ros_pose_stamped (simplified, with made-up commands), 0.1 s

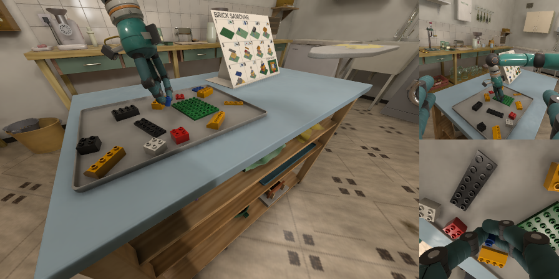R 479 -222 854, -30 -9 -95, 68 -72 -15, 0, tips 0 -9 145, 12 0 144, -12 13 147. L 378 175 1135, 46 -89 -7, -89 -46 5, 126, tips 0 75 145, 12 -74 147, -12 -74 147. Base. Head -46 38. Camera 163 -62 982, 55 -57 -61, -72 -70 0
right_pose: {position: {x: 0.4793, y: -0.2222, z: 0.8541}, orientation: {x: -0.913, y: -0.376, z: 0.157, w: 0.016}}
right_gripper: {position: 0.0000}
right_thumb: {thumb_x: 0.0000, thumb_y: -0.0094, thumb_z: 0.1451}
right_index: {index_x: 0.0115, index_y: 0.0002, index_z: 0.1436}
right_middle: {middle_x: -0.0115, middle_y: 0.0131, middle_z: 0.1474}
left_pose: {position: {x: 0.3776, y: 0.1751, z: 1.1353}, orientation: {x: 0.632, y: -0.366, z: 0.575, w: 0.369}}
left_gripper: {position: 0.1261}
left_thumb: {thumb_x: 0.0000, thumb_y: 0.0752, thumb_z: 0.1454}
left_index: {index_x: 0.0115, index_y: -0.0741, index_z: 0.1465}
left_middle: {middle_x: -0.0115, middle_y: -0.0741, middle_z: 0.1465}
base: {forward: 0.0000, left: 0.0000, turn_left: 0.000}
head: {pan: -0.801, tilt: 0.662}

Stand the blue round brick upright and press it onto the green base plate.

right_pose: {position: {x: 0.4764, y: -0.2268, z: 0.8285}, orientation: {x: -0.910, y: -0.375, z: 0.176, w: 0.001}}
right_thumb: {thumb_x: 0.0000, thumb_y: -0.0002, thumb_z: 0.1408}
right_index: {index_x: 0.0115, index_y: -0.0014, index_z: 0.1427}
right_middle: {middle_x: -0.0115, middle_y: -0.0022, middle_z: 0.1413}
left_pose: {position: {x: 0.3775, y: 0.1749, z: 1.1355}, orientation: {x: 0.632, y: -0.367, z: 0.575, w: 0.369}}
